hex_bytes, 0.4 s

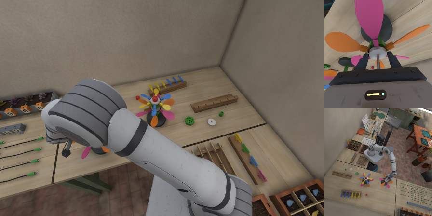R -348 663 332, 11 89 44, -97 0 25, 58. Base. Head 11 53. Camera 801, 0 80 60, 100 0 0

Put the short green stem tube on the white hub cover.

7DA7F57BB800800800683800800800800800
